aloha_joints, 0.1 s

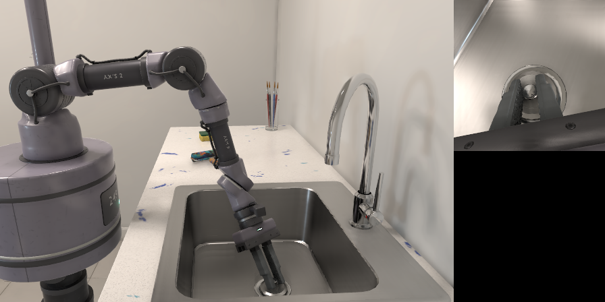R joints 3 76 89 -115 34 147, 576 -154 764, 33 -49 -81, -83 -56 0, 20. Torso joints 220. Camera 421 -885 1331, 5 95 -30, 100 -6 -1
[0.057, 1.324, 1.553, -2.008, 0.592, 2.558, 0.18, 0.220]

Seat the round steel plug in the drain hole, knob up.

[0.060, 1.328, 1.549, -2.008, 0.584, 2.560, 0.41, 0.220]
